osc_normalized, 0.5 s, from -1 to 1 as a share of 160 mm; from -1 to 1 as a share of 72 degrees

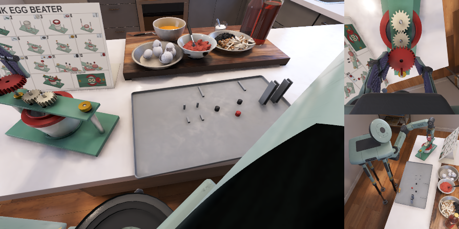R 718 73 188, -1 0 -100, -58 81 0, 62. Base. Head -40 50. Camera 215 -49 422, 49 -41 -77, -64 -76 0

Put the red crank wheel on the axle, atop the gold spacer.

[0.054, 0.038, -0.092, 0.000, 0.000, 0.000, 0.11, 0.000, 0.000, 0.000, 0.000, 0.000]
